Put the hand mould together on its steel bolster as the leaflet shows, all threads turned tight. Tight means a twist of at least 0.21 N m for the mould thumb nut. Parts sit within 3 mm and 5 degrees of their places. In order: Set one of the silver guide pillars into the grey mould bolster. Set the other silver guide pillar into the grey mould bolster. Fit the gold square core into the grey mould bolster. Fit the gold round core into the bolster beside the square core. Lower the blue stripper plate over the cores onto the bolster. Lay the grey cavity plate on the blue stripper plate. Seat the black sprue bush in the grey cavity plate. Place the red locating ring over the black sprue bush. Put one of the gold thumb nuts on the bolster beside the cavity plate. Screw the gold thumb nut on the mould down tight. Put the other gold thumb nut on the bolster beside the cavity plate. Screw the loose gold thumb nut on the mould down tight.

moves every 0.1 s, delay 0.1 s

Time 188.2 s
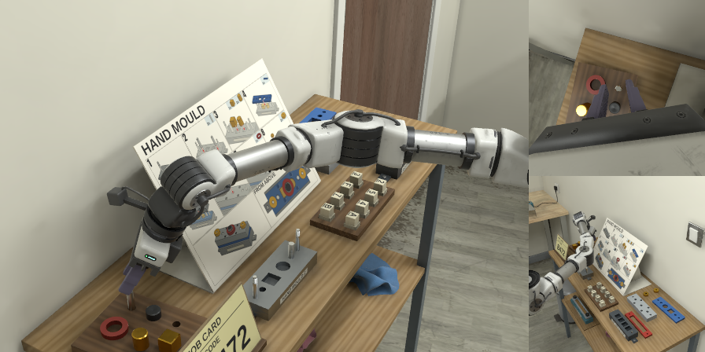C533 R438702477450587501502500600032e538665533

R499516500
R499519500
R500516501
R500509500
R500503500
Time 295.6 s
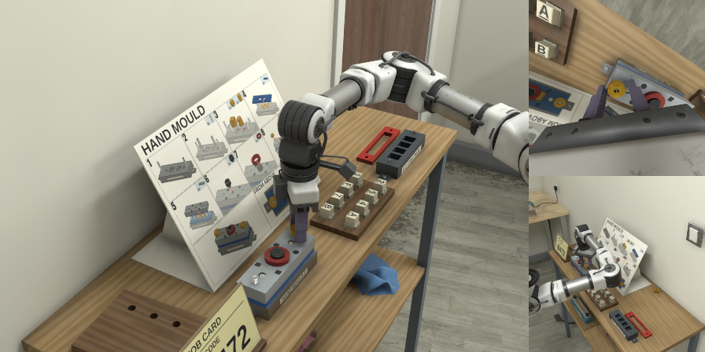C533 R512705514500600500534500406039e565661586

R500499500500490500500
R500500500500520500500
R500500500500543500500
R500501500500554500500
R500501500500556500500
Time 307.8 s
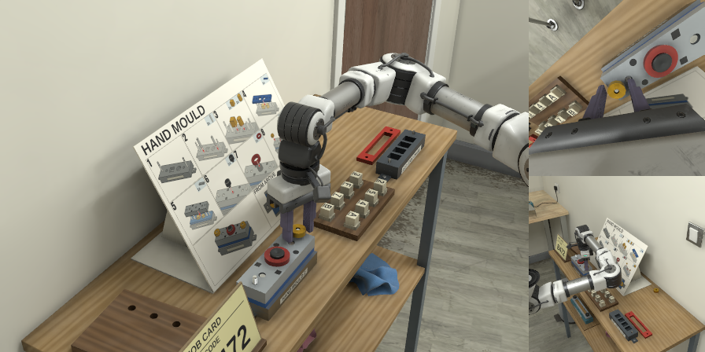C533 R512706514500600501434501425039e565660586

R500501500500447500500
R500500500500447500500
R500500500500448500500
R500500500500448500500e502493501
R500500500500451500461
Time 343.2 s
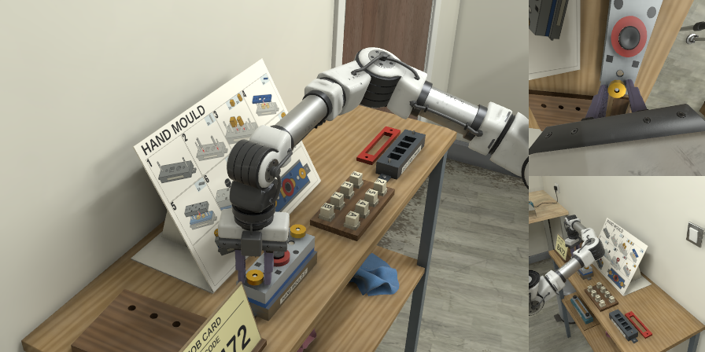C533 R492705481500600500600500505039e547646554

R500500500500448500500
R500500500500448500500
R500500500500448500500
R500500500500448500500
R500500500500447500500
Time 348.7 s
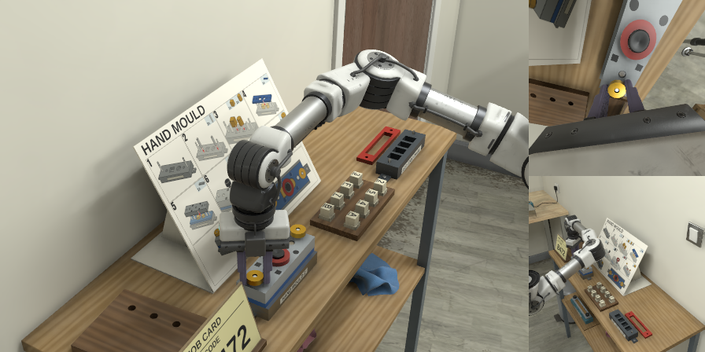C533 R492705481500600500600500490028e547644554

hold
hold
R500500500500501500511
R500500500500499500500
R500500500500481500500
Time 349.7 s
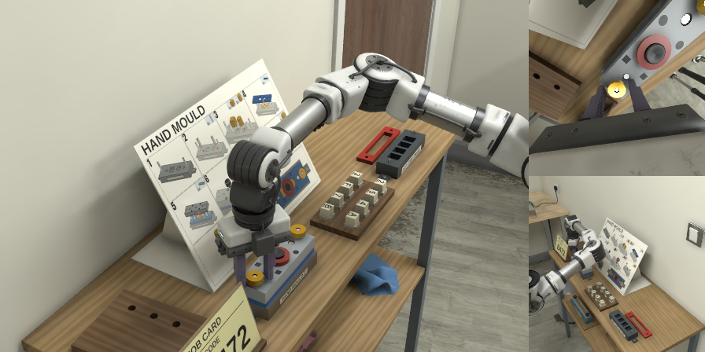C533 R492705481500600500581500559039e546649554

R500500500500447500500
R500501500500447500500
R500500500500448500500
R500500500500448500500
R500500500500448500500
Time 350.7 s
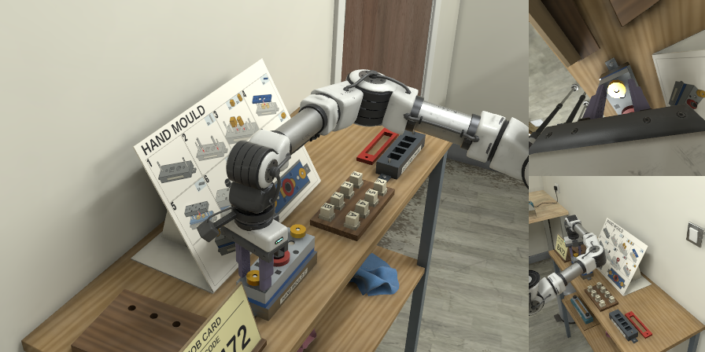C533 R492705481501600500416500554039e545656555

R500500500500447500500
R500500500500447500500
R500500500500448500500
R500500500500448500500e499508500
R500500500500448500500
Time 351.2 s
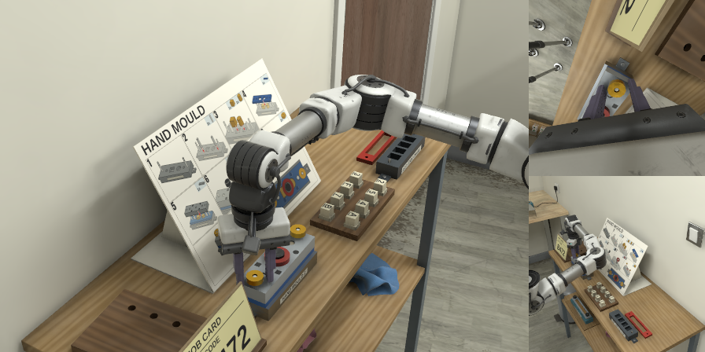C533 R492705481500600501408501461039e544659554

R500501500500448500500
R500500500499448500500
R500500500500448500500
R500500500500448500500
R500500500500447500500
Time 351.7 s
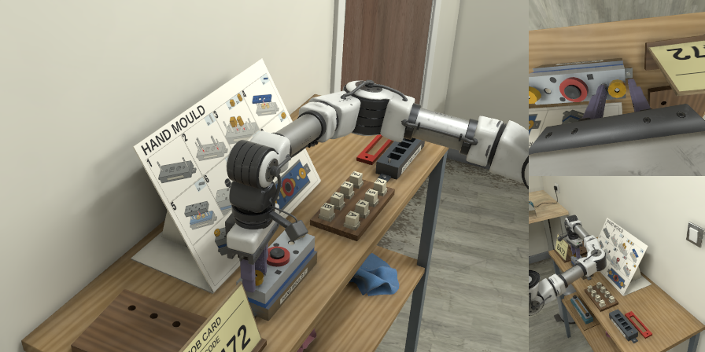C533 R492705481500600500480500402039e544661554

R500500500500447500500
R500500500500451500460
R500500500500468500500
R500500500500486500500
hold
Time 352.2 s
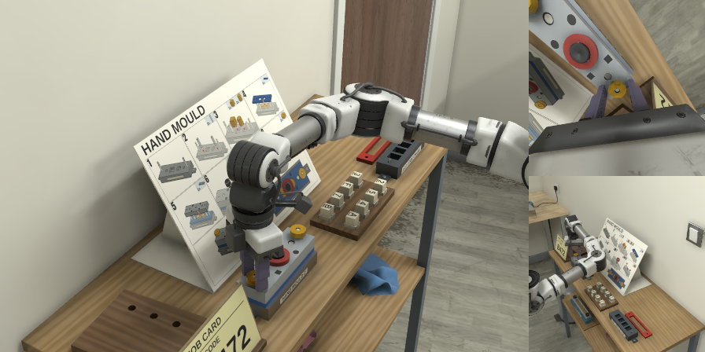C533 R492705481500600500554500416027e544662554

hold
hold
hold
R500500500500521500500
R500500500500542500500e500500500
R500500500500550500500
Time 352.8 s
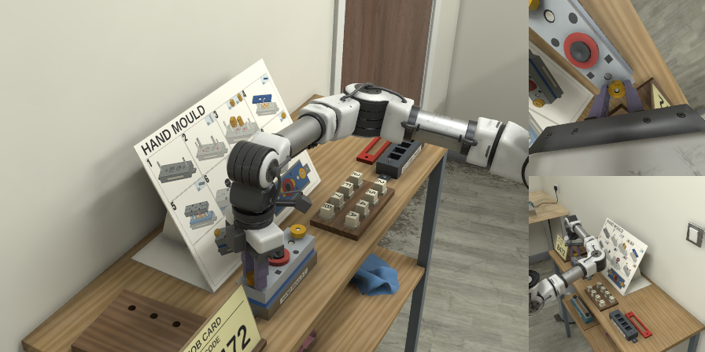C533 R492705481500600500537500407027e544662554

R500500501500551500500
R500500501500551500500
R500500501500551500500
R500500500500551500500
R500500500500551500500
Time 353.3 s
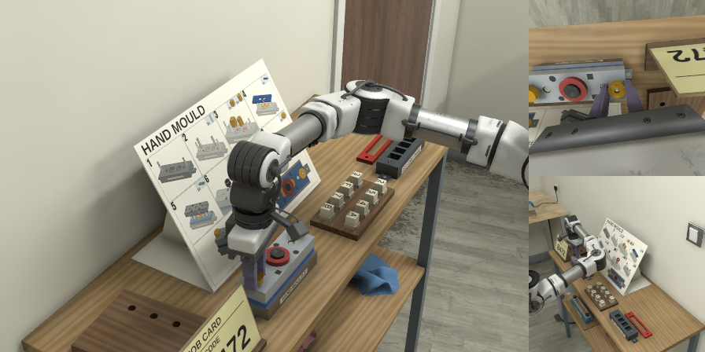C533 R492705481500600500447500415027e544660555

R500500500500551500500
R500500501500551500500e500499500
R500500501500551500500
R500500501500551499500
R500500500500551499500
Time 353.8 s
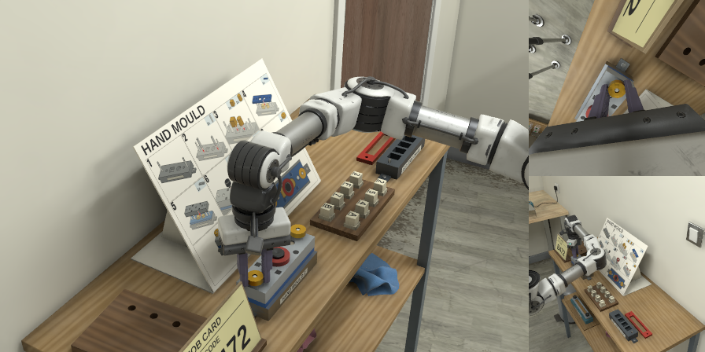C533 R492705481500600500400500494027e544658555

R500500500500551500500
R500500500500551500500
R500500501500549499500
R500500501500537499500
R500500500500525500500
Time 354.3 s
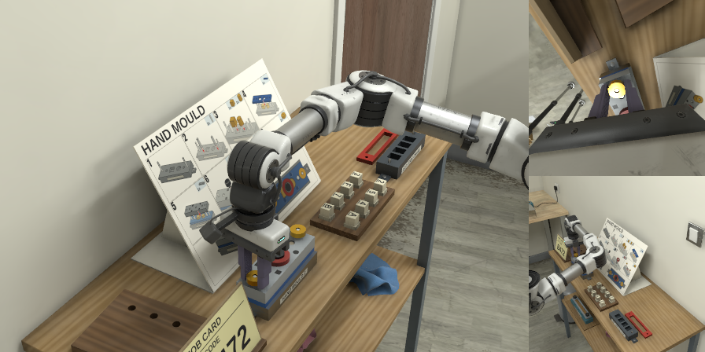C533 R492705481500600500434500575027e545655555

R500500500500519500500
R500500500500518499500
R500500500500518499500
R500500500500518500500
R500500500500518500500
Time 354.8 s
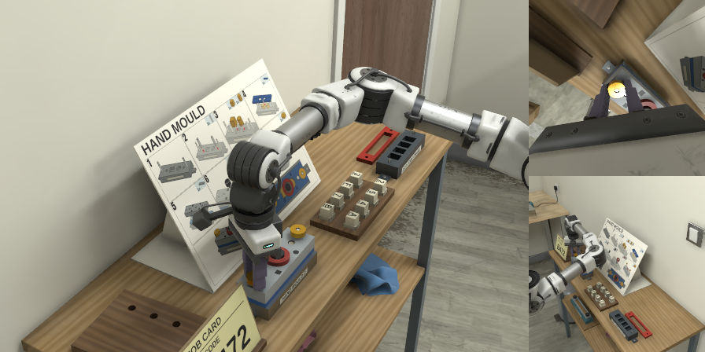C533 R492705481500600500465500594027e545654555

R500500500500518500500
R500500500500517500500
R500500500500517500500e500502501
R500500500500518500500
R500500500500518500500
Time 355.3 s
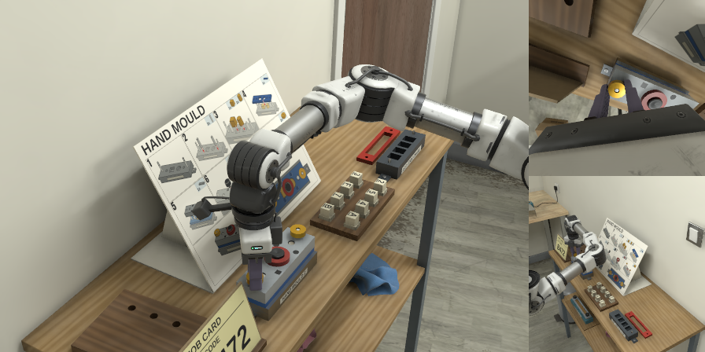C533 R492705481500600500497500600027e545654555

R500500500500518500500
R500500500500518500500
R500500500500497500500
hold
hold
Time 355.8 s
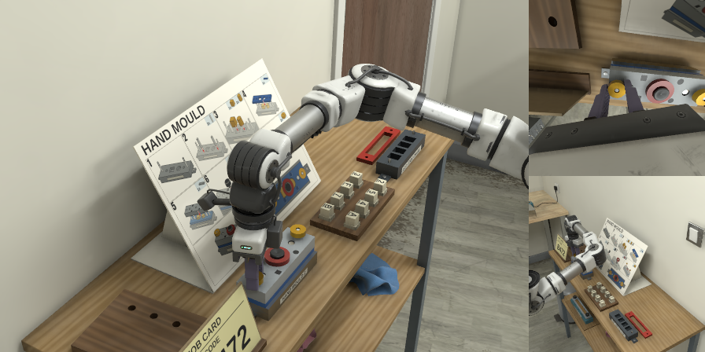C533 R492705481500600500513500599027e545653555

hold
hold
R500500500500507500500
R500500500500513500500
R500500500500511500500
hold
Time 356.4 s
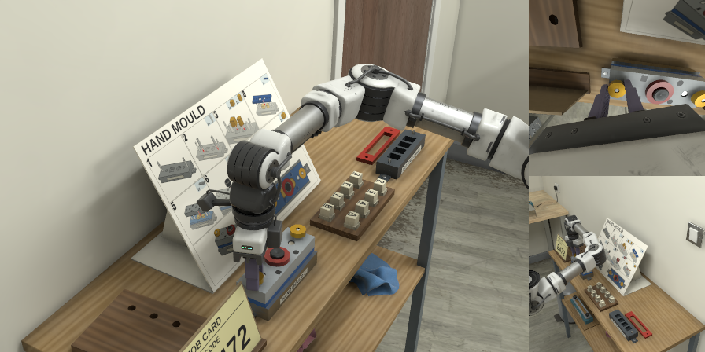C533 R492705481500600500522500598027e545652555

hold
R500500500500502500515
hold
hold
hold
hold
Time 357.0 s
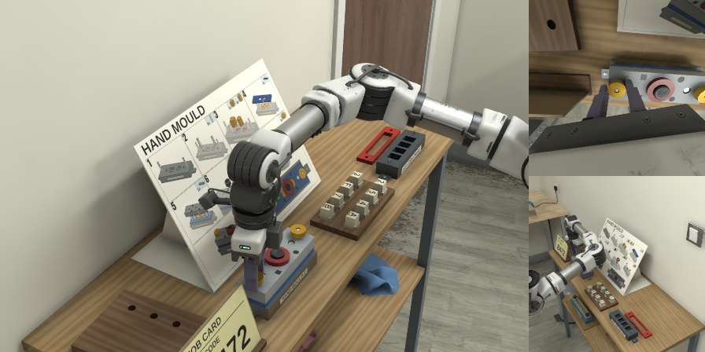C533 R492705481500600500524500597042e545652555

hold
hold
hold
R500490500
R500478500500500501500
R500470500499500504500
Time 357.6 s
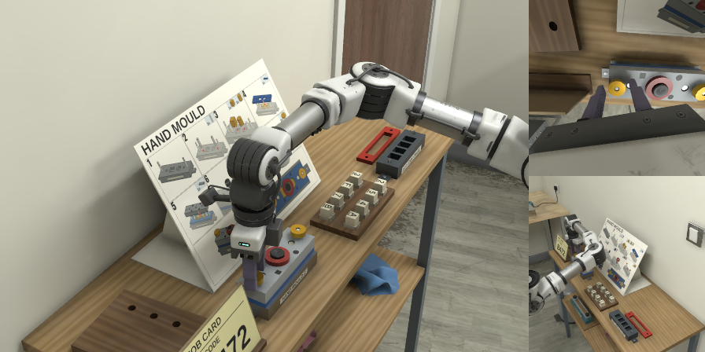C533 R492701481499600500525500597042e546650554

R500467500497501509538
R500469500496501513500
R500472500496500514500
R500477500496500514500
R499481500496500513500
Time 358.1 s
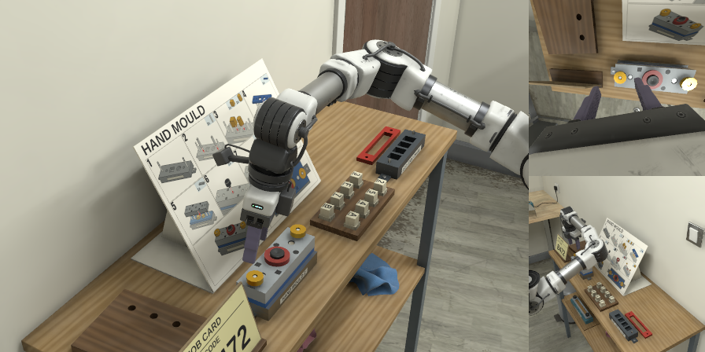C533 R492686481478597494524512596075e552642562

R499486501497499510500
R500490500498499507500
hold
R500499500
hold
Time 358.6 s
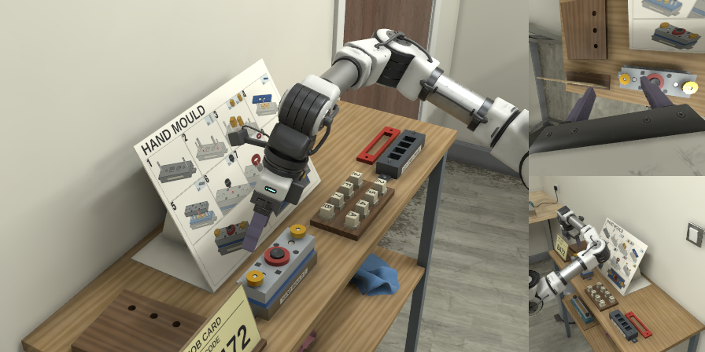C533 R492681481467594491522517596080e555640565

hold
hold
hold
hold
hold
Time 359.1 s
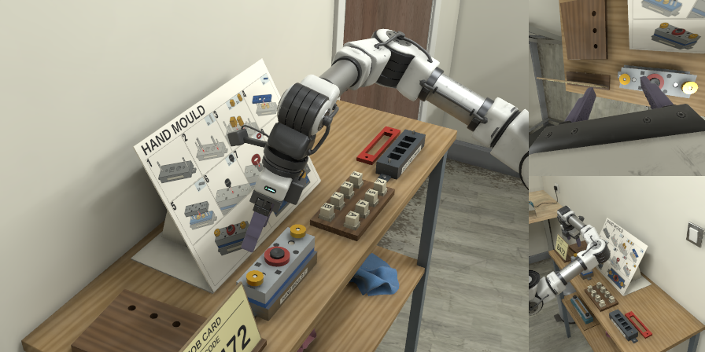C533 R492681481467594491522517596080e555640565

hold
hold
hold
hold
hold
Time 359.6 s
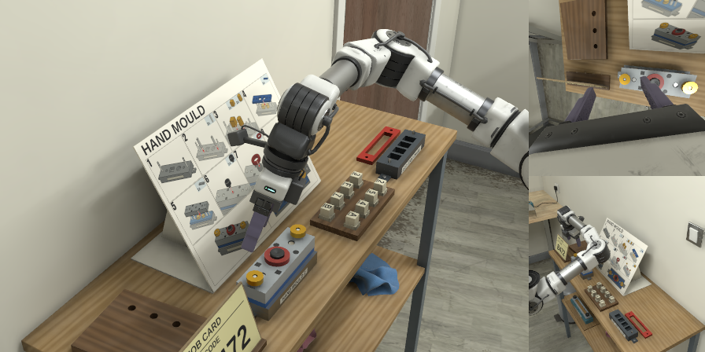C533 R492681481467594491522517596080e555640565

done
